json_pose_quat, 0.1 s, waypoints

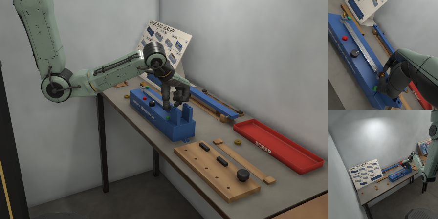R 499 -180 90, -1 -11 -99, 95 30 -4, 10, tips 22 35 129, 24 74 130, 8 53 78, -13 51 69. Base. Camera -225 -1154 671, 51 74 -43, 83 -56 2
{"arm": {"position": [0.499, -0.180, 0.090], "rotation": [0.030, 0.588, 0.807, -0.046], "gripper": 0.010, "thumb": [0.022, 0.035, 0.129], "index": [0.024, 0.074, 0.130], "middle": [0.008, 0.053, 0.078], "ring": [-0.013, 0.051, 0.069]}, "base": [0.000, 0.000, 0.000]}

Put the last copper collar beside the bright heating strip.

{"arm": {"gripper": 0.016, "thumb": [0.022, 0.031, 0.129], "index": [0.023, 0.080, 0.130], "middle": [0.008, 0.052, 0.086], "ring": [-0.013, 0.050, 0.076]}, "base": [-0.001, 0.000, 0.000]}
